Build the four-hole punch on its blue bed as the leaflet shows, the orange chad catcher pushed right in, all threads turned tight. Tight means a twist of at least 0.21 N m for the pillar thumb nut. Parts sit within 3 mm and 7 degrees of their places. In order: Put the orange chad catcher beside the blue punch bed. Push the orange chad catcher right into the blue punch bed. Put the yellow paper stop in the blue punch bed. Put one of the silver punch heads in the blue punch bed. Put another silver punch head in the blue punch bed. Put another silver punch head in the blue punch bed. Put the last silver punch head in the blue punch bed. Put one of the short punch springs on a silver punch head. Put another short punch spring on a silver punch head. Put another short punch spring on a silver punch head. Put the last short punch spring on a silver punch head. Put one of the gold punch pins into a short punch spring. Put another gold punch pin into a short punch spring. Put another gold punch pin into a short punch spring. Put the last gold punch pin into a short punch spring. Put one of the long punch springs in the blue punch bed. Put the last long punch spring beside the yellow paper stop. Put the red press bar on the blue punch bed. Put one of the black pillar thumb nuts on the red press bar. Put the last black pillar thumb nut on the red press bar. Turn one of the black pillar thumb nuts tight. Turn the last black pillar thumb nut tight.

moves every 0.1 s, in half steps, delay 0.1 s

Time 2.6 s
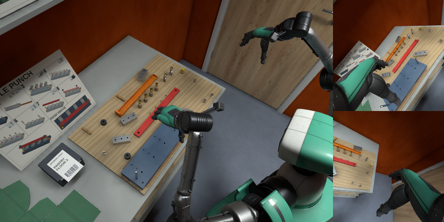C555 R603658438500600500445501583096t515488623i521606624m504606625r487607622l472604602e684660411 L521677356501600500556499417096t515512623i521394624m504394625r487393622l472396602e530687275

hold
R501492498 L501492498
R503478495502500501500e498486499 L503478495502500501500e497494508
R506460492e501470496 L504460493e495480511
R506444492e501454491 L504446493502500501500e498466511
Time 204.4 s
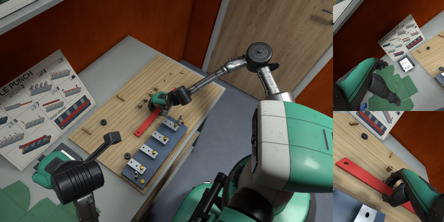C555 R510734410501600500418500557024t515527624i524566625m505566626r490540561l479540555e604654426 L453645300501600500583499445096t515512623i521394624m504394625r487393622l472396602e492662237

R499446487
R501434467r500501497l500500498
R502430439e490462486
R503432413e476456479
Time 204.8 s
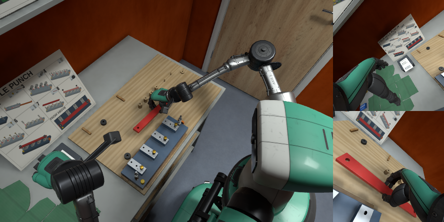C555 R510723406500600500418500557023t515528624i524567626m505564625r490540558l479540553e605649425 L454645300501600500583499445096t515512623i521394624m504394625r487393622l472396602e492662237

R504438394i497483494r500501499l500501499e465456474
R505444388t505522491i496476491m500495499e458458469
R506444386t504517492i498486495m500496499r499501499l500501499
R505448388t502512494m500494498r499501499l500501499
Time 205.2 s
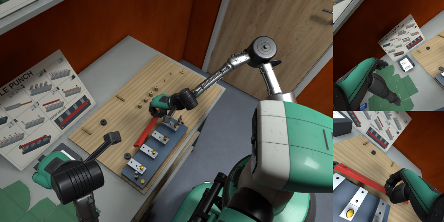C555 R510711386500600501418499557000t516549618i522555622m505552621r490541557l478541552e597640419 L453645300501600500583499445096t515512623i521394624m504394625r487393622l472396602e492662237

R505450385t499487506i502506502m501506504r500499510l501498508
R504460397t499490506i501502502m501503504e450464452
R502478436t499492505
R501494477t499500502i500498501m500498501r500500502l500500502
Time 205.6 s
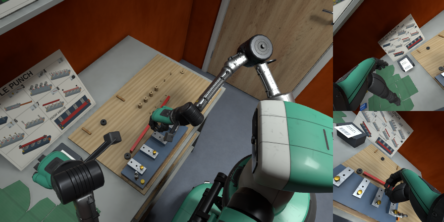C555 R511702364500600501418499557002t515540623i524559625m506555624r490540565l479539559e588634411 L453645300501600500583499445096t515512623i521394624m504394625r487393622l472396602e492662237

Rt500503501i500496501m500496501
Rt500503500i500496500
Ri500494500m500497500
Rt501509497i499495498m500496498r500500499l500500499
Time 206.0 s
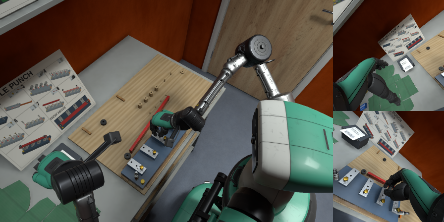C555 R511702363500600501418500557000t515542625i524555626m506552626r490540566l479539560e588634411 L454645300501600500583499444096t515512623i521394624m504394625r487393622l472396602e492662236

R499502502t501512496i499495498m500495497
R497508515500498500500t501503498i500504500m500502498
R491518535t500489500i500510500m500512500l500500501
R486532560500494500500t500482500i500512500m500512500r500500501
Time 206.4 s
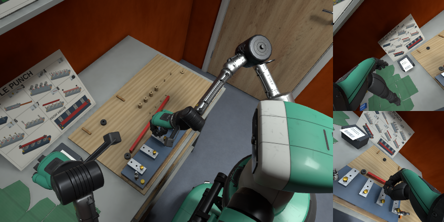C555 R510703365500600501417500556000t516544623i524555625m506553625r490540565l479539559e589635412 L453645300501600500583499445096t515512623i521394624m504394625r487393622l472396602e492662236

R479546585500492500500t499483501i500511500m500512501
R473558602500490500500e534542539
R472564606500492500500m500504500e530544534
R475568594502492501500e523540527
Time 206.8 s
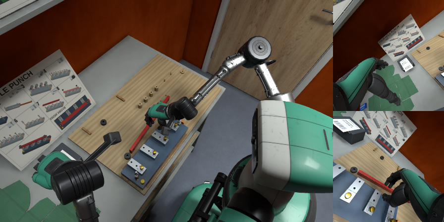C555 R507711380501600500415500552025t515527624i524567625m506566625r490540566l478539560e593641418 L454645300501600500583499445096t515512623i521394624m504394625r487393622l472396602e492662236

R484566571501494503500e511540519
R490552539e502530511
R497536515e497518505
R501520503500500500500
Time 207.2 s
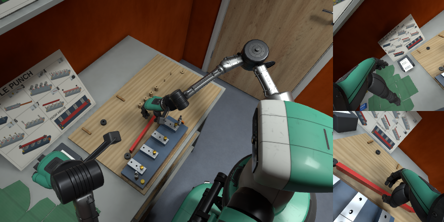C555 R503725395500600500413500549027t515525624i524567625m507568625r490540566l478539560e596650422 L454645300501600500583499444096t515512623i521394624m504394625r487393622l472396602e492662236

hold
hold
R501500498
hold
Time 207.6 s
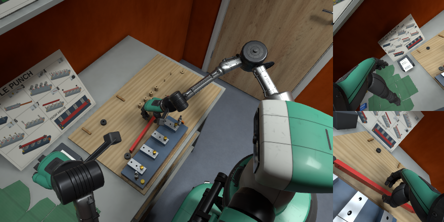C555 R503727395500600500413500549027t515525624i524567625m507568625r490540566l478539560e596650422 L453645300501600500583499445096t515512623i521394624m504394625r487393622l472396602e493662236

R501506498
R500514500502500501500
R500522500
R500522500
R500516500
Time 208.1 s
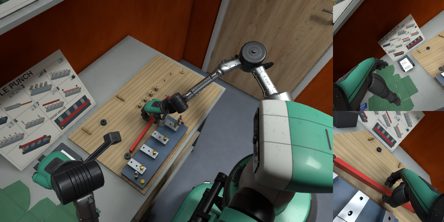C555 R503729395500600501413499549027t515525624i524567625m507568625r490540566l478539560e595651422 L454645300501600500583499445096t515512623i521394624m504394625r487393622l472396602e493662236

hold
hold
hold
Rt500504500i500497500m500496500
Rt500505500i500496500m500495500
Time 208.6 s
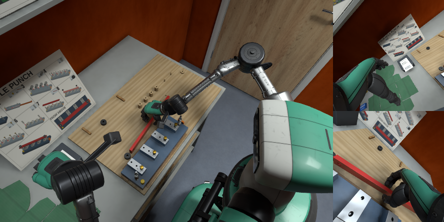C555 R503731395500600501413499549027t515525624i524567625m507568625r490540566l478539560e595652422 L454645300501600500583499445096t515512623i521394624m504394625r487393622l472396602e493662236

Rt500505500i500495500
Rt500504500i500495500m500495500
Rt500504500i500495500m500495500
Rt500504500i500495500m500495500
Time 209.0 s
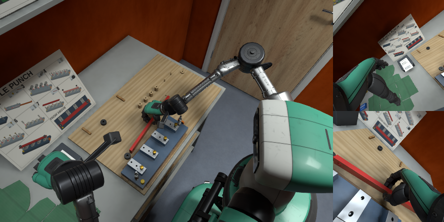C555 R503731395500600501413499549015t515532624i524561625m507561625r490540566l478539560e595652422 L453645300501600500583499445096t515512623i521394624m504394625r487393622l472396602e493662236

Rt500504500i500495500m500495500
Rt500499500i500495500m500495500
Rt500503499i500498499m500499499
Rt502516494i498493497m499494496r500500498l500501498
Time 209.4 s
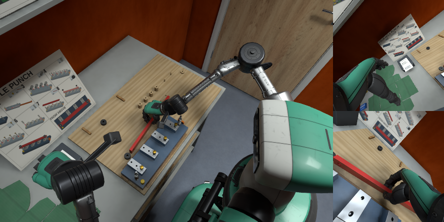C555 R503731395500600501413499549010t515532625i524557626m507557626r490540566l478539560e595652422 L453645300501600500583499445096t515512623i521394624m504394625r487393622l472396602e493662236

Rt503529488i497489495m499490494r500500497l501500497
Rt504532485i497486494m499487493r500500497l501501497
R500494500t504531486r500500497l501501497
R502482501i497485493m499486493r500500497
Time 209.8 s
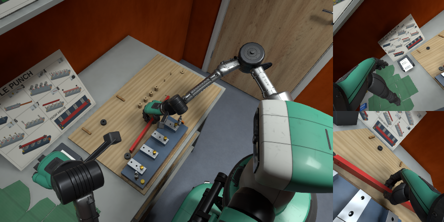C555 R503731395500600501413499549006t515536624i523557625m507557625r490540563l479540557e595652422 L453645300501600500583499445096t515512623i521394624m504394625r487393622l472396602e493662236

R506472509r500500497l500500498
R520470535502502501500r500500497l500500498e538486508
R536476565502504504500e561492517
R547486587502508504500r500501497l500501498
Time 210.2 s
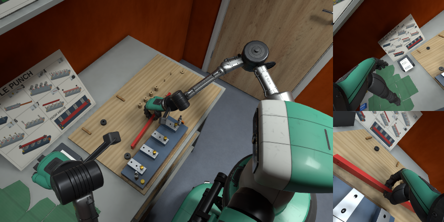C555 R507727401499600502413498550006t515536624i522557625m508557625r490540559l479540554e602650424 L453645300501600500583499445096t515512623i521394624m504394625r487393622l472396602e492662236

R551492597503510507500
R551496599504510508500
R554500592508508513500t504530486r499501499l500501499e596542519
R554504577516506523500
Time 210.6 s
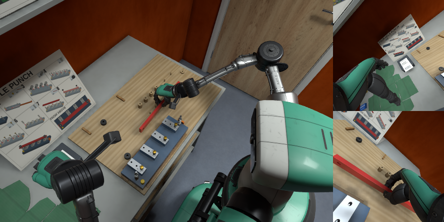C555 R516726418495600504416493555006t515536624i522557625m508557625r490541557l479541552e615654428 L453645300501600500583499444096t515512623i521394624m504394625r487393622l472396602e492663237

R554508560523504534500
R550512543528502541500i499486494m497486492r500501499l500500499
R545510533528500541500
R538508526526500537500
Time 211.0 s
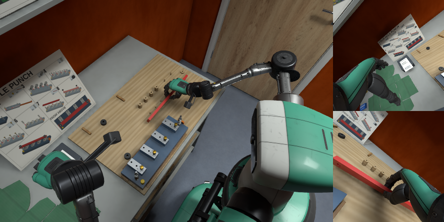C555 R525728430472594520423466553006t515535624i523556625m508557625r490542556l478542551e635665428 L454645300501600500583499444096t515512623i521394624m504394625r487393622l472396602e492662237

R532506521522500532500
R522504514516498523500
R514502507510498514500
hold
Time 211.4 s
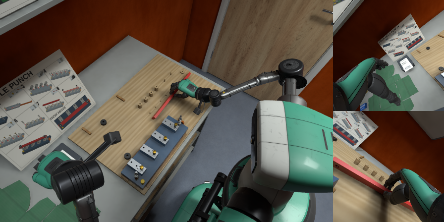C555 R530729435455583532431445547006t515535624i525556625m508557624r490543556l478542551e647672425 L454645300501600500583499445096t515512623i521394624m504394625r487393622l472396602e492662237

R502498501
R500496500502500501500
hold
hold
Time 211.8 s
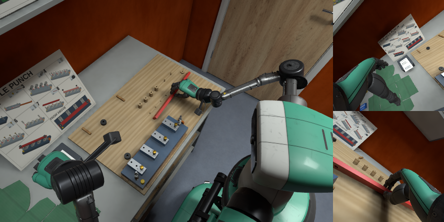C555 R531729435453582533432443546006t515535624i525556625m508557624r490543556l478542551e648673425 L453645300501600500583499445096t515512623i521394624m504394625r487393622l472396602e492662237

R501498498501500503500
R501500498503500507500
R504504498505502511500
R507506497507502514500t506531486i496487495
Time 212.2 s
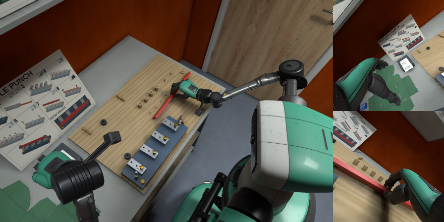C555 R531730435450579535435439545006t514535624i525556625m508557624r490543556l478542551e648673425 L453645300501600500583499444096t515512623i521394624m504394625r487393622l472396602e492662237

R508506496509502518500
R508504496508502520500
R505504496507502514500
R504502498503502509500
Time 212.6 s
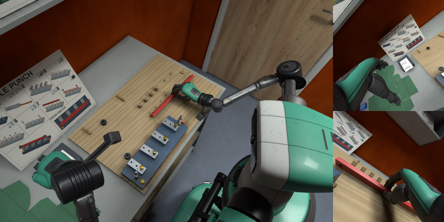C555 R532731434442571540443429542006t515535624i523557625m508556624r490543556l478542551e647675425 L454645300501600500583499445096t515512623i521394624m504394625r487393622l472396602e492662237

R501500498502500504500
hold
hold
hold
R500500500t503516494i499492497m498493497
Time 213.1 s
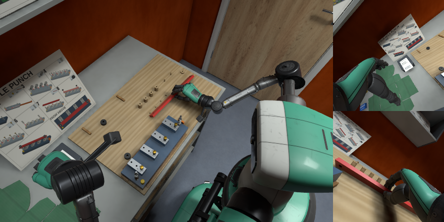C555 R532731434441569541444428541006t515535624i523557625m508556624r490543556l478542551e646675425 L454645300501600500583499445096t515512623i521394624m504394625r487393622l472396602e492662237

Rt500499500i500499500m500499500
Ri500501500m500501500
Rt500499500i500502500m501502500
Rt500500499i500503500m500503500
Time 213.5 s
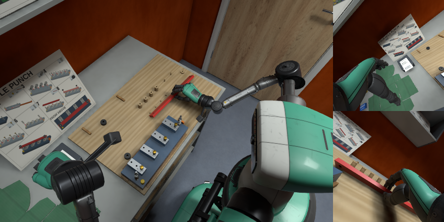C555 R532731434441569541444428541011t515532624i523558626m508558625r490543556l478542551e646675425 L454645300501600500583499444096t515512623i521394624m504394625r487393622l472396602e492662237

Rt500499500i500503500m500503500
Rt500497500i500504500m500503500
hold
Rt501498499
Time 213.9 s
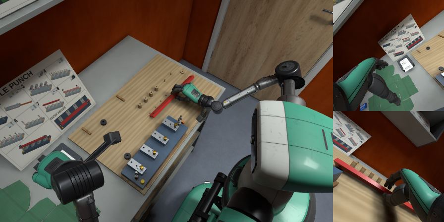C555 R532731434441569540444428541017t515529624i523562625m508561625r490543556l478542551e646675425 L454645300501600500583499445096t515512623i521394624m504394625r487393622l472396602e492662237

Rt501500499
R503498499
R506498494t500502499
R510498492t500503499
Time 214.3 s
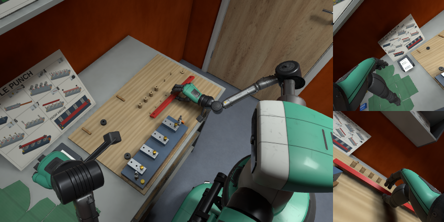C555 R532731434441569540444428541020t516527624i523563625m508562625r490543556l478542551e647675425 L453645300501600500583499445096t515512623i521394624m504394625r487393622l472396602e492662237

R512500493
R512500493t500503500
R510500492
R509496494m500501500r500499502l500499501
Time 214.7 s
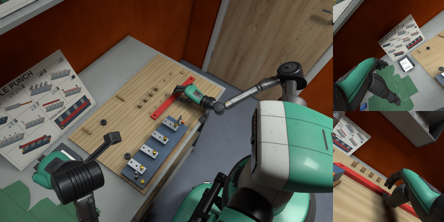C555 R534731433441569540444428542017t516530623i523563625m508562625r490543556l478542551e649675424 L454645300501600500583499445096t515512623i521394624m504394625r487393622l472396602e492662237

R508488496t499500501m499501500r500497503l501497503
R504480498r500498506l501498505
R501476498m499501501r500499504
R500480500r500500503l500500502
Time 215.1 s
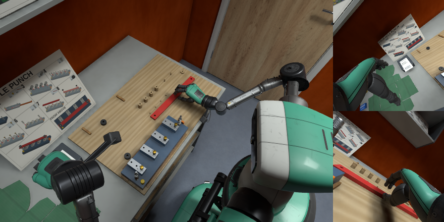C555 R535728432441569540444428541018t515530624i523563625m507562625r490540561l479539555e651675423 L454645300501600500583499445096t515512623i521394624m504394625r487393622l472396602e492662237

R500488500r500500502l500501503
Rr500500502
Rr500500502l500500502
Rr500500502
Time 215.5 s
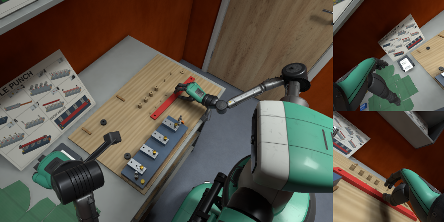C555 R535726432441569540444428542018t515530624i523563625m507563626r490540564l478540558e652675423 L454645300501600500583499445096t515512623i521394624m504394625r487393622l472396602e492662237

R499498502t500498500i500503500m500503500r500500502l501500501
R498494503496502495500t500492500i500509500m500508500l501500501
R495488504490502486500t500489500i500511500m500511500
R491488506481502471500
R486492510473502458500
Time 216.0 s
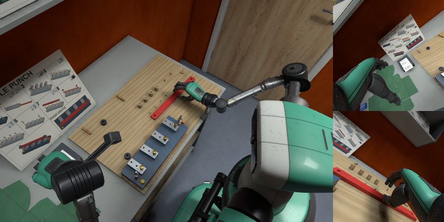C555 R535725433445575538440434545036t515521624i523572626m507573626r490540566l479540559e653674423 L454645300501600500583499445096t515512623i521394624m504394625r487393622l472396602e492662237

R483498510466502451500
R481500511462502448500
R482502512462502448500
R483504510464502449500
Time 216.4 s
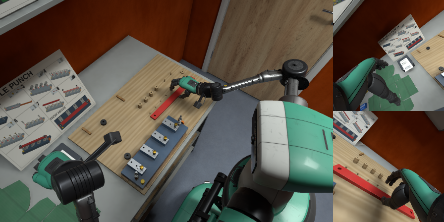C555 R533726434470593521426464557041t515519624i523574625m507575626r490540566l479540559e648671425 L454645300501600500583499445096t515512623i521394624m504394625r487393622l472396602e492662237

R487512506470502458500
R492520502482500473500
R497522501492500487500
hold
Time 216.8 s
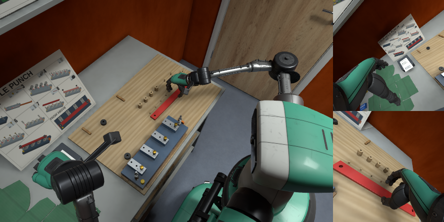C555 R531728435498600502421497561041t515519624i523574625m507575626r490540566l479540559e636666428 L453645300501600500583499445096t515512623i521394624m504394625r487393622l472396602e492662237

R501504498498500499500
hold
hold
R502510501
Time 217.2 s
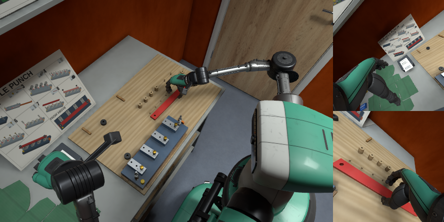C555 R531730435500600500421500561041t515519624i523574625m507575626r490540566l479540559e634666428 L454645300501600500583499445096t515512623i521394624m504394625r487393622l472396602e492662237

R502518501
R502524501
R500520500
hold
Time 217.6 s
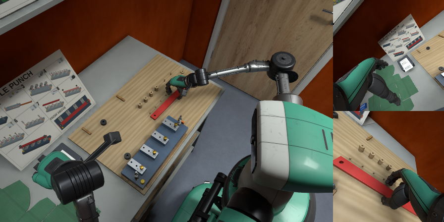C555 R531733435500600500421500561041t515519624i523574625m507575626r490540566l479540559e634667429 L454645300501600500583499445096t515512623i521394624m504394625r487393622l472396602e492662237

R501504498501500498500
hold
hold
hold
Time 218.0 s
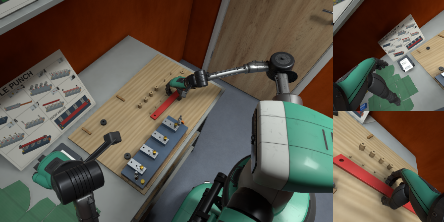C555 R531734435501600500421500561041t515519624i523574625m507575626r490540566l479540559e634667429 L454645300501600500583499445096t515512623i521394624m504394625r487393622l472396602e492662237

Rt501500500
Rt501505500i500496500m500496500
Rt500506500i500495500m500495500
Ri500495500m500494500
Rt500505500i500495500m500494500
Rt500504500i500495500m500494500
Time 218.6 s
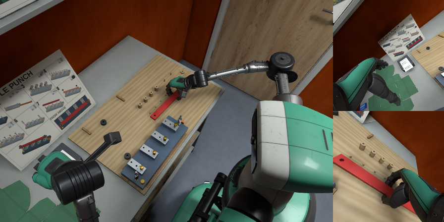C555 R531734435501600500421500561031t515523624i523569626m507569626r490540566l479540559e634667429 L454645300501600500583499445096t515512623i521394624m504394625r487393622l472396602e492662237

R499502502t500505500i500494500m500499500
Rt500503499i500498499m500498499
Rt501516496i499494498m499493497r500500499l500500499
Rt503527491i498488496m499487495r500500497l500500497
Rt504533488i498485495m499485494
